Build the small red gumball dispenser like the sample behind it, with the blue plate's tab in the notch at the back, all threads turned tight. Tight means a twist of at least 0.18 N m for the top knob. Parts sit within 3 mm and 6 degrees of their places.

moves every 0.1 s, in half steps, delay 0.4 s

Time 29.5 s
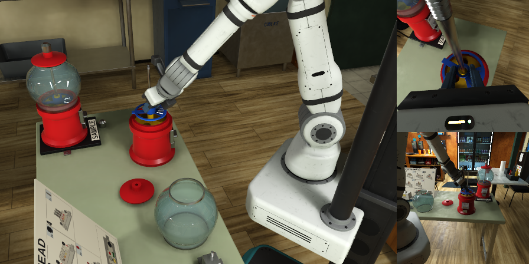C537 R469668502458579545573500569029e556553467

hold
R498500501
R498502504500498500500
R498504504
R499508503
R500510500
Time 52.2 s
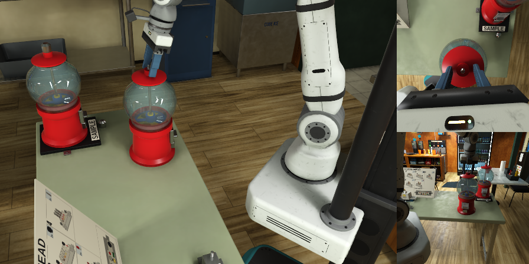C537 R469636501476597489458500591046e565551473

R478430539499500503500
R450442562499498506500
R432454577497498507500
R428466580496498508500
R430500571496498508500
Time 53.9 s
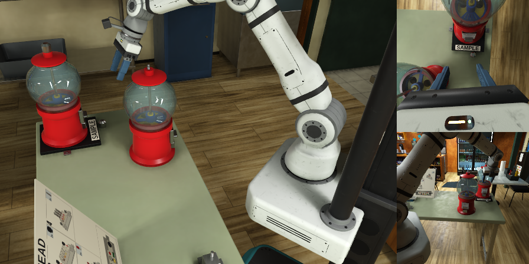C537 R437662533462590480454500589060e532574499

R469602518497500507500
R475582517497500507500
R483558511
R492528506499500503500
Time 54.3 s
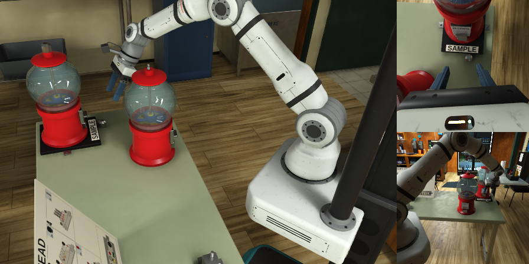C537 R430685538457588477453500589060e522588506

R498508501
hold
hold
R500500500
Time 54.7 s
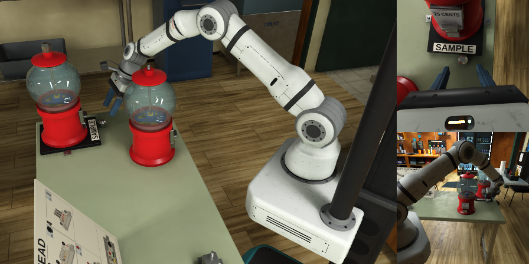C537 R426698540455586476453500588060e517598510

hold
R496508498500500500485
R488524493
R481538489
R479540487
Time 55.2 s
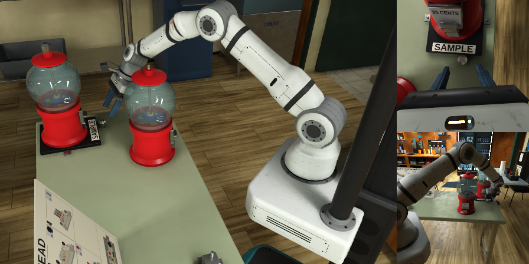C537 R426698540455586476453500588060e517598510

R482536488
R483530490
R488524493
hold
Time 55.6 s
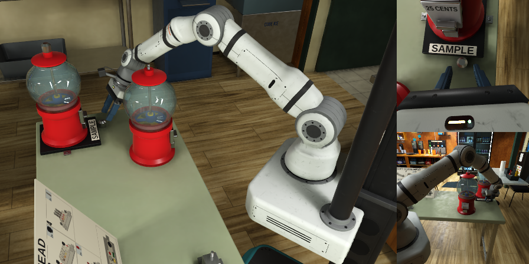C537 R423705539455586476453500588045e514603510

hold
hold
R500500500500500500460
R500500500500498500460
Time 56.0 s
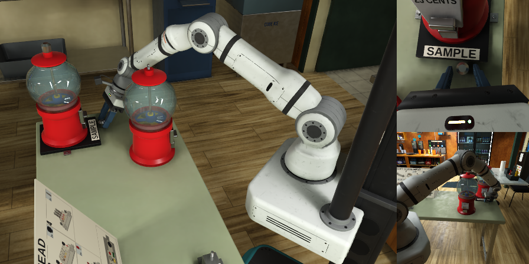C537 R420710537455586476453500588045e512607510

R500500500500498500460
R500500500500500500460
R500500500500502500466
hold
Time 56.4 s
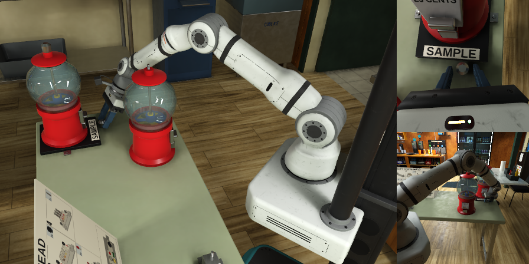C537 R420710537455586476453500588043e512607510

hold
hold
hold
hold
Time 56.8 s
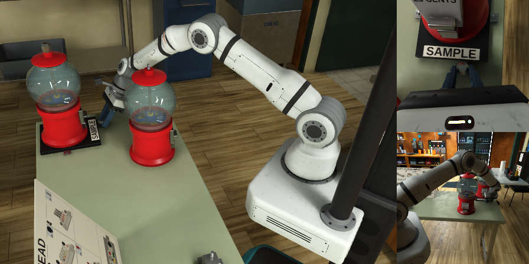C537 R420710537455586476453500588027e512607510

R503468498500496500500
R509436492500494500500
R522410483500484500500
R537402473500476500500
R542400469500470500500
R545398467500470500500
R545398467500468500500
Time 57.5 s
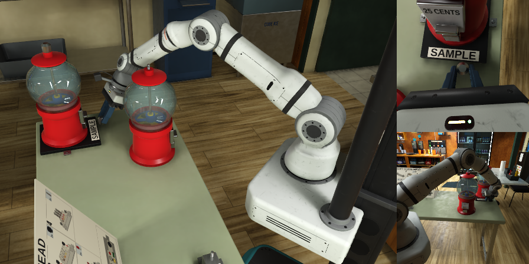C537 R421701536455586474450500587027e515600509

R545398467499468498500
R543400467499470498500
R543400467499470498500
R545398467500468500500
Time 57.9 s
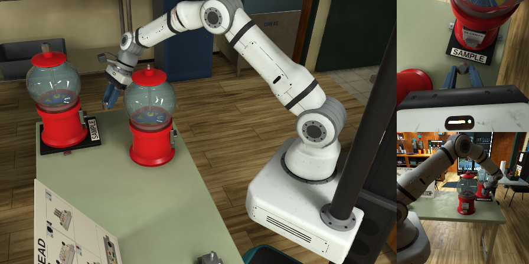C537 R430680530461586466433499575027e523585504

R545398467500468500500
R544398468500470500500
R544398468499470498500
R545400467499468498500
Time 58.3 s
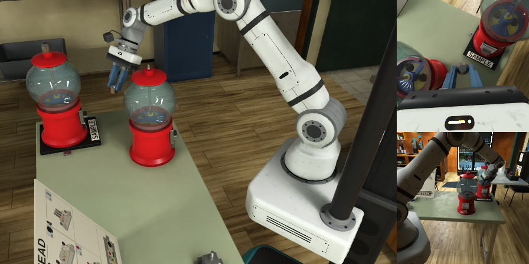C537 R439659523470586458418500558027e531575499

R550406467500468500500
R563430458500468500500
R573456451499468498500
R565484454499474498500
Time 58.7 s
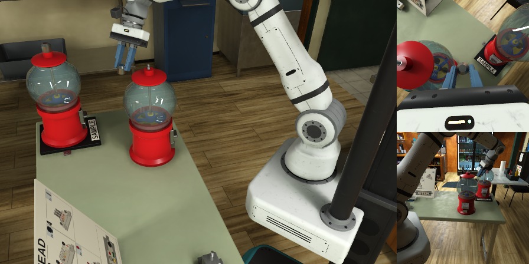C537 R449637516480586453408500538027e538568494

R549500465499482498500
R533506478500490500500
R521504488500494500500
R510500493500496500500
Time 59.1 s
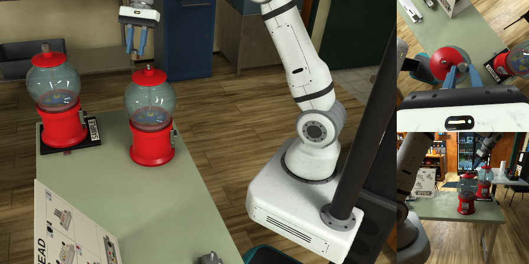C537 R462624507491586449401500516027e547560488

hold
R500500500
hold
hold
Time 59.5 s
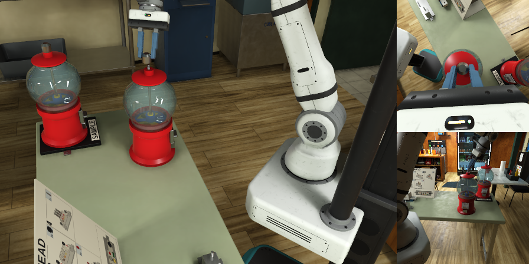C537 R469625503495586449400500509027e550558485

hold
R503498498494500502500
R507496496491500504500
R505496497492500503500
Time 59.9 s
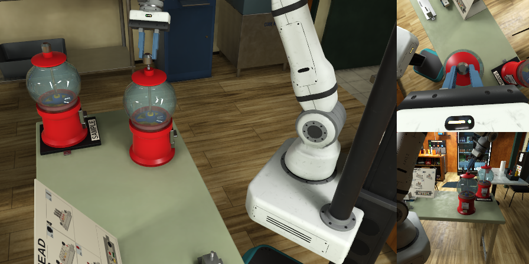C537 R469625502496586449400500509027e550558485

hold
hold
hold
hold
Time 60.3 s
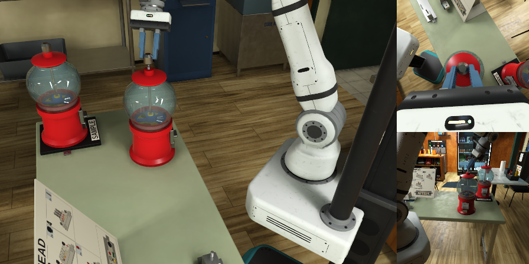C537 R470625502494583445400499509027e551558486

R500502500
R499504498
R499508498
R500510500
R500510500
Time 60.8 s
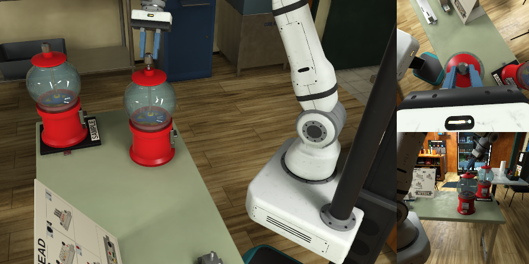C537 R470625502494583445400499509027e551558486

R500510500
R500510500
R500510500
R500510500
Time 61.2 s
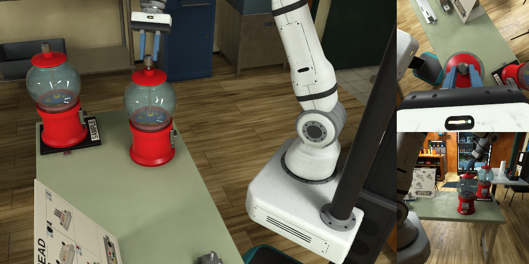C537 R469627502494583445400499509027e550558486

R500510500
R500498500
R501498502
hold
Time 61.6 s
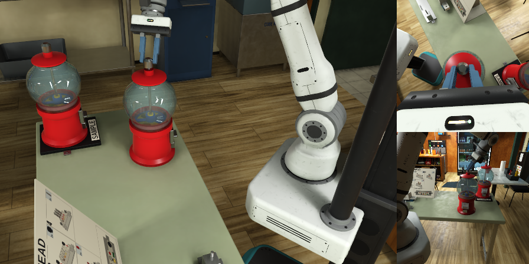C537 R469629502494583445400499509027e550559487

hold
hold
hold
R501500502500500500514
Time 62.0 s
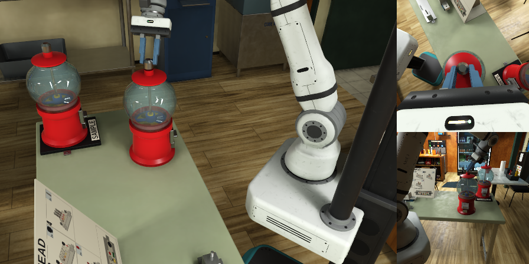C537 R469629501494583444400499509027e550559486

hold
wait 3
R499500498510500501500
R499502498521500498500
R501502497529500497500
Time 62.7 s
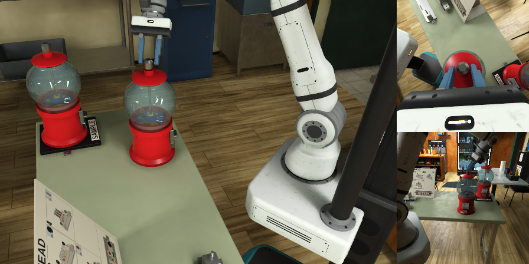C537 R469629502494583444400499509041e550559487

R501502497535500495500
R499502498538500496500
R499502498538500496500
R499502498537500497500
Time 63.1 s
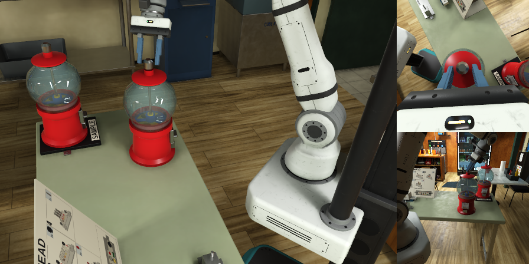C537 R469630502495588453400499508041e551557483

R499500498534500497500
R500500500528500498500
R500500500521500498500
R500500500513500498500
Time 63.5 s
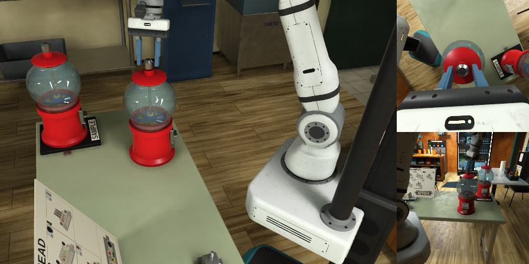C537 R469630501498598478400500508041e554555477

R500498500509500499500
hold
hold
hold
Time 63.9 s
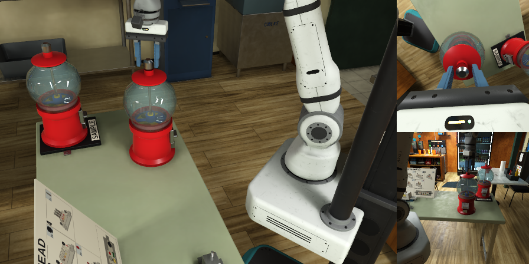C537 R469630501500600497400500508041e556554473

R501500502
R502500503500500500460
hold
hold
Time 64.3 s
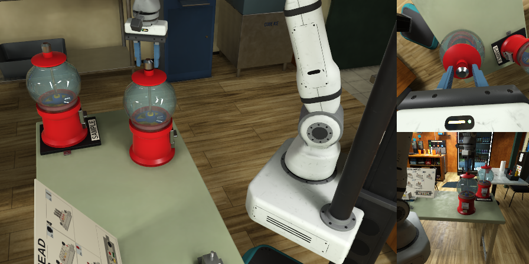C537 R469630501500600500400500508041e556553473

hold
hold
hold
hold
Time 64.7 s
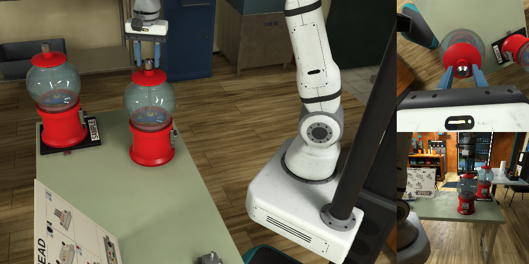C537 R469630502500600500400500508032e556553473

hold
R500500500500544500500
R500500500500588500500
R500500500500606500500
R499500498498606501500
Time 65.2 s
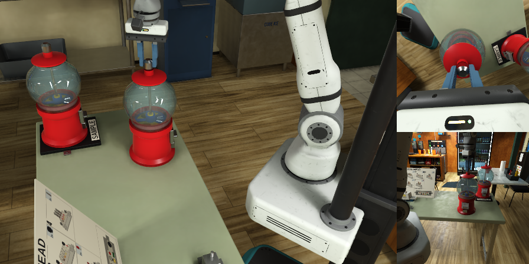C537 R469630502500600500400500508027e556553473

R499500498498608501500
R499500498498608501500
R499500498500608500500
R499500498498608501500
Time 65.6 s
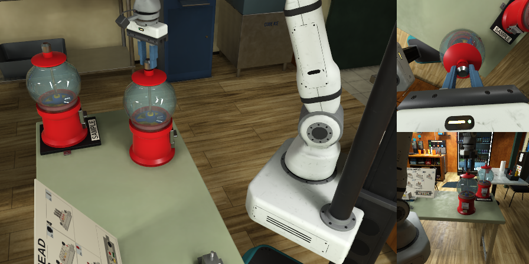C537 R470630502500600500429500570027e556553473

R500500500498608501500
R500500500498606501500
R500500500498606501500
R500500500498608501500
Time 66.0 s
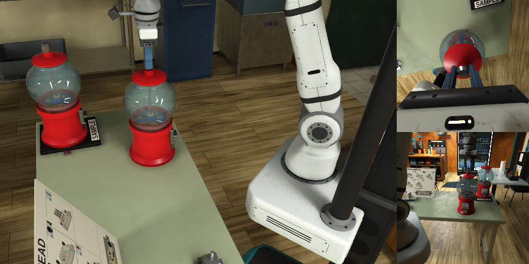C537 R470630502500600500500500600027e556553473

R500500500498608501500
R500500500498608501500
R500500500499608503500
R500500500499608503500
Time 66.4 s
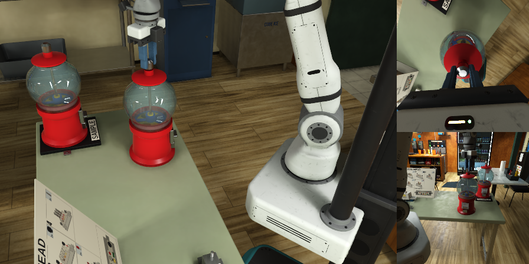C537 R470630502501600500571499571027e556553473

R500500500499608503500
R500500500499608503500
R500500500499606503500
R500500500499606503500
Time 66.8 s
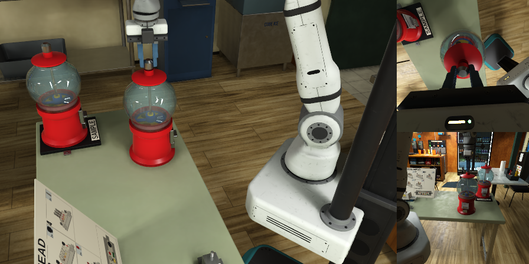C537 R470630502501600501600499499027e556554473

R500500500499608503500
R500500500501608502500
R500500500501608502500
R500500500501592502510
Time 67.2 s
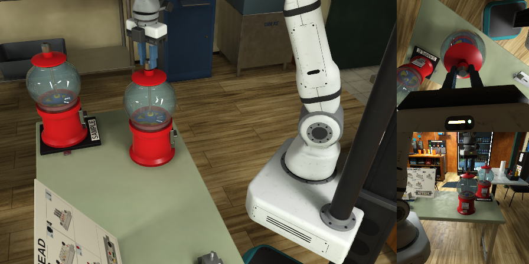C537 R469630502501600500570499429027e556554473

R500500500501518502500
R500500500501436502500
R500500500502394499500
R500500500502386499500
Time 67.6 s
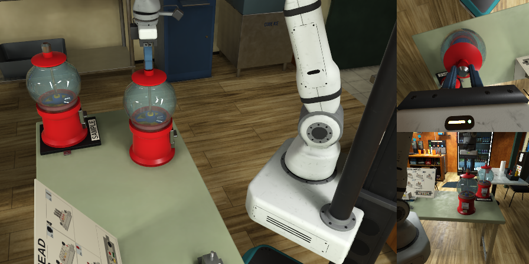C537 R469631502500600500502500400027e556554473

R500500500502386499500
R500500500500386500500
R500498500500386500500
R500500500500386500500
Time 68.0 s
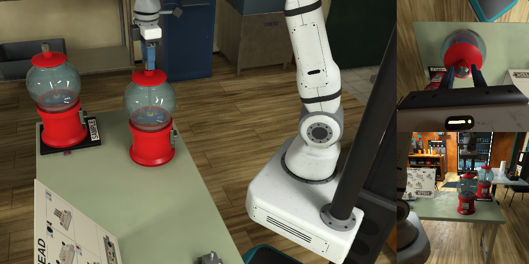C537 R469631502500600500560500420037e556554473

R500500500502386499500
R500500500502388499500
R500500500500388500500
R500500500500386500500
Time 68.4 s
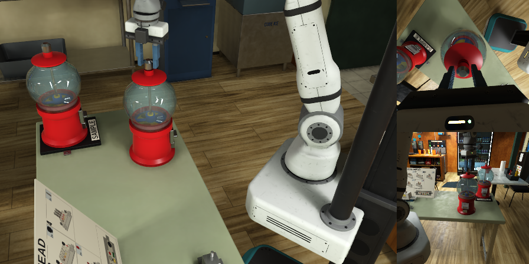C537 R469631502500600500600500491037e556553473

R500498500500386500500
R500498500502386499500
R500500500502386499500
R502500499502386499500
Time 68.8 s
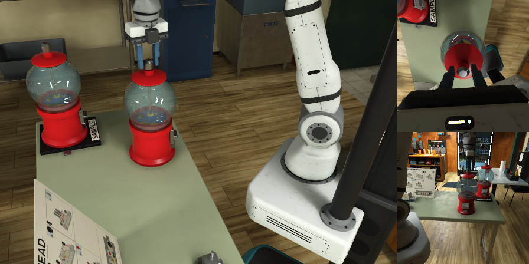C537 R469631502500600500574500567037e556553473

R502500499500386500500
R500500500500386500500
R500500500502386499500
R500500500502386499500
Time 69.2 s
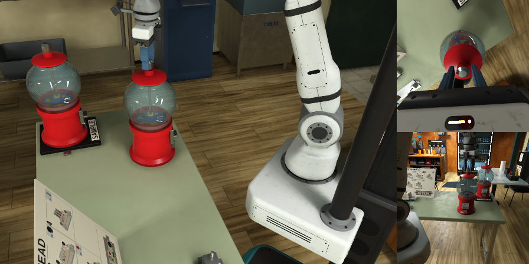C537 R469631502500600500499500600037e556553473

R500500500500388500500
R500500500500388500500
R500498500502386499500
R500498500502386499500
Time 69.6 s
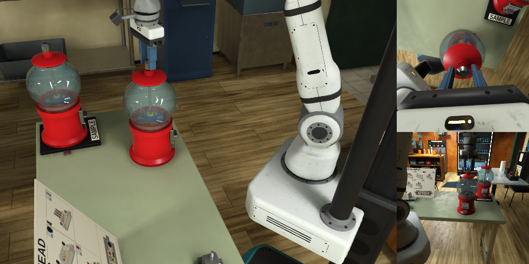C537 R469631501500600500425500566037e556553473

R500500500500386500500
R501500502500386500463
R500500500500386500500
R500500500500394500500
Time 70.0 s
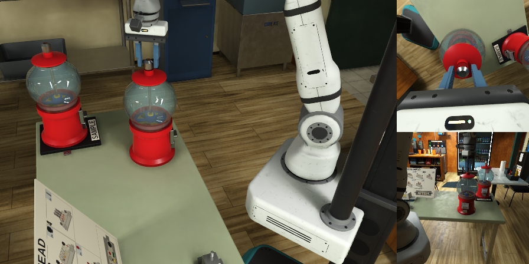C537 R469630501501600500401501490037e556554473

R500500500500432500500
hold
hold
hold
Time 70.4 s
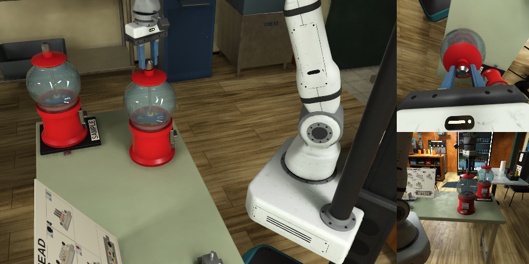C537 R469631502500600500440500420028e556554473

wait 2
R500500500501546502500
R500500500501592502500
R500500500500612500500
R500500500498614501500
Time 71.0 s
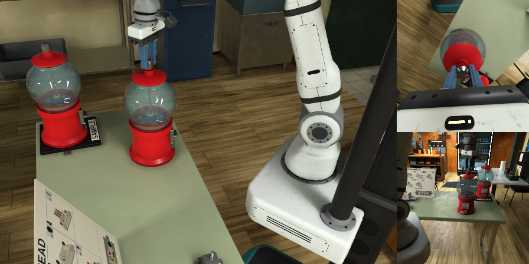C537 R469631502500600500449500414027e556554473

R500500500498614501500
R500500500498614501500
R499500498498614501500
R499500498498614501500
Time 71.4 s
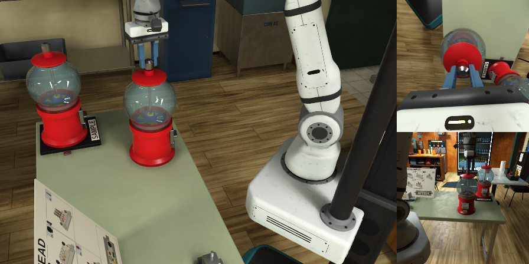C537 R469631502500600500404500471027e556553473

R499500498499614503500
R500500500499614503500
R500500500500614500500
R500500500500614500500
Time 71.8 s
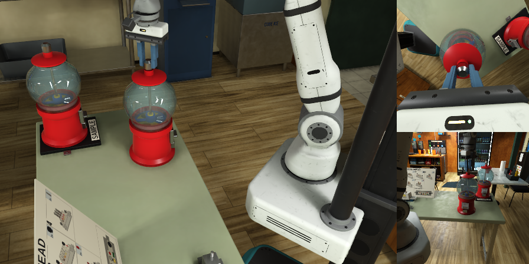C537 R470631502501600500415501552027e556554473

R500500500498614501500
R500500500498614501500
R500500500500614500500
R500500500498612501500
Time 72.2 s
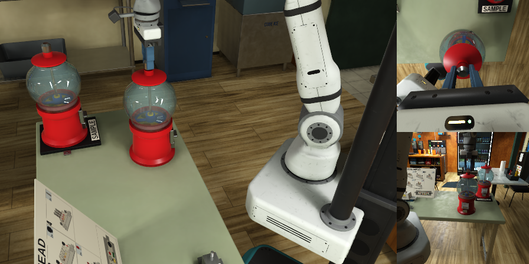C537 R470631502500600500481500598027e556553473

R500500500498612501500
R500500500498614501500
R500500500498614501500
R500500500499614503500
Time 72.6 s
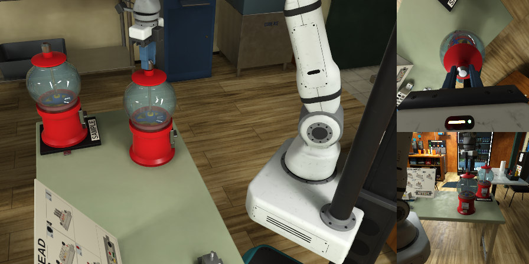C537 R470631502500600500560500580027e556553473

R500500500499614503500
R500500500499614503500
R500500500499614503500
R500500500499614503500
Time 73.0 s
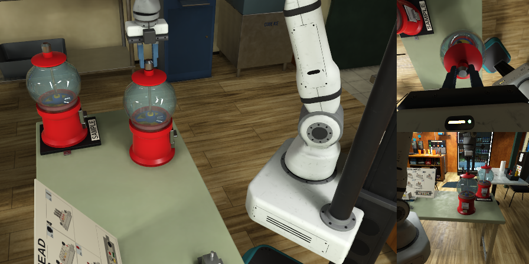C537 R470631502501600500600499509027e556554473

R500500500499614503500
R500500500499614503500
R500500500501614502500
R500500500500598500510
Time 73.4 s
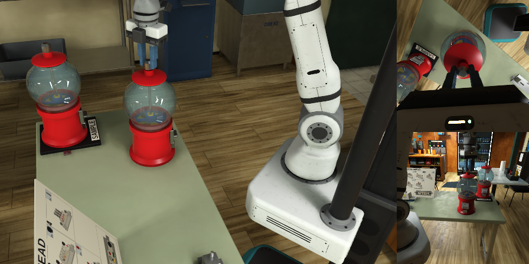C537 R469631502501600500574499432027e556554473

R500500500500522500500
R500500500501438502500
R500500500500394500500
R500498500502386499500
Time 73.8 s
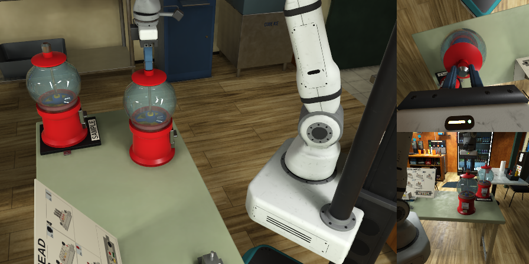C537 R469631502500600500503500400027e556554473

R500500500502386499500
R500500500500386500500
R500500500500386500500
R500500500502386499500
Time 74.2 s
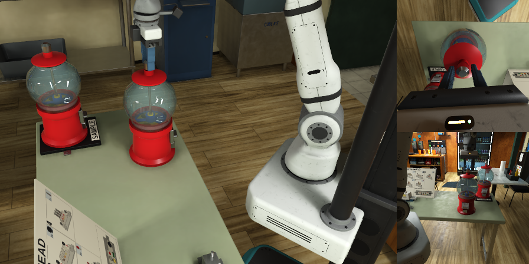C537 R469631502500600500560500420037e556553473

R500500500502386499500
R502498499500386500500
R500498500500386500500
R500500500502386499500
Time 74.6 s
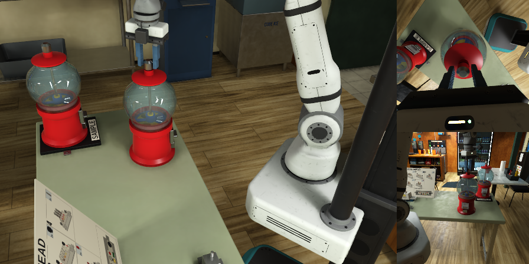C537 R469631502500600500600500491037e556553473

R500500500502388499500
R500500500500388500500
R500500500500386500500
R500500500502386499500
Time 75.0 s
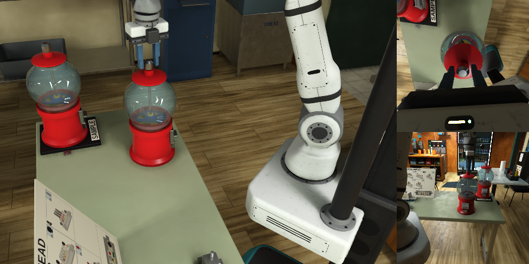C537 R469631502500600500573500568037e556553473

R500500500502386499500
R500498500502386499500
R502498499500386500500
R502500499500386500500
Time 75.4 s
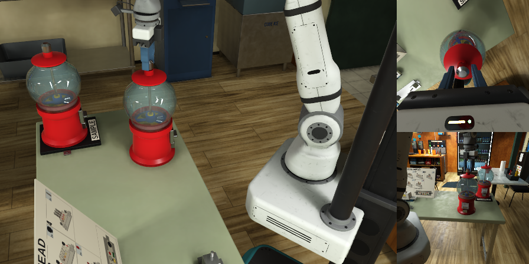C537 R469631502500600500499500600037e556554473

R500500500502386499500
R500500500502386499500
R500500500500386500500
R500500500500388500500
